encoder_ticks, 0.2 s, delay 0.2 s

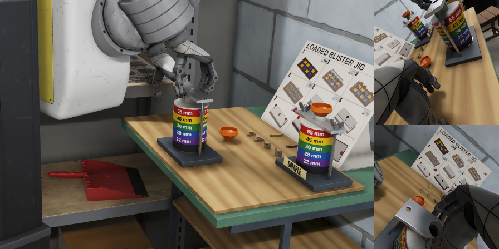R joints 121 13 -117 98 -97 63 -48, 522 66 197, -1 -1 -100, 93 -37 -1, 40, tips 14 22 134, 25 79 135, 7 79 135, -12 79 131. L joints 44 56 -48 93 97 -63 -51, 634 264 85, 1 0 -100, -13 99 0, 64, tips 12 -11 134, 25 -91 136, 7 -91 135, -11 -91 131. Torso joints 821. Base. Camera -668 -1013 685, 69 63 -34, 69 -72 6
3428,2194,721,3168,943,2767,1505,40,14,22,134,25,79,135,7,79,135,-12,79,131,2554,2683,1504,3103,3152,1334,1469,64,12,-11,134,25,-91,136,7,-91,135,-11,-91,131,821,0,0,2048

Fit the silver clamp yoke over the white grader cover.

3428,2191,721,3169,941,2768,1510,26,15,51,126,24,63,131,7,72,132,-11,74,130,2554,2683,1504,3103,3152,1334,1469,64,12,-10,134,25,-91,136,7,-91,135,-11,-92,131,821,0,0,2048
